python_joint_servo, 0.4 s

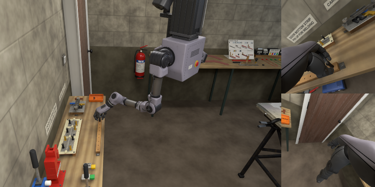R joints 2 62 133 47 -81 37, 454 -396 1216, 0 0 -100, 100 0 0, 96, tips 15 -12 123, 26 105 124, 5 106 125, -16 106 122, -40 102 103. L joints -2 -2 84 -43 -61 69, 449 355 898, 7 10 -99, -56 -82 -12, 24, tips 15 -27 124, 22 -66 125, 5 -66 125, -11 -40 66, -27 -38 59. Torso joints 792. Base. Camera -654 1324 1892, 53 -71 -46, -78 -62 5
right.servo_j([0.027, 1.080, 2.318, 0.816, -1.406, 0.653])
right.gripper.move(0.096)
right.move_thumb(0.015, -0.012, 0.123)
right.move_index(0.026, 0.105, 0.124)
right.move_middle(0.005, 0.106, 0.125)
right.move_ring(-0.016, 0.106, 0.122)
right.move_little(-0.040, 0.102, 0.103)
left.servo_j([-0.040, -0.029, 1.472, -0.749, -1.062, 1.210])
left.gripper.move(0.024)
left.move_thumb(0.015, -0.027, 0.124)
left.move_index(0.022, -0.066, 0.125)
left.move_middle(0.005, -0.066, 0.125)
left.move_ring(-0.011, -0.040, 0.066)
left.move_little(-0.027, -0.038, 0.059)
torso.move(0.792)
base.move(0.000, 0.000, 0.000)

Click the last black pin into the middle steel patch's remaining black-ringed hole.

left.servo_j([-0.041, -0.028, 1.474, -0.746, -1.061, 1.210])
left.gripper.move(0.015)
left.move_thumb(0.015, -0.032, 0.124)
left.move_index(0.022, -0.063, 0.125)
left.move_middle(0.005, -0.061, 0.125)
left.move_ring(-0.012, -0.041, 0.065)
left.move_little(-0.027, -0.038, 0.060)
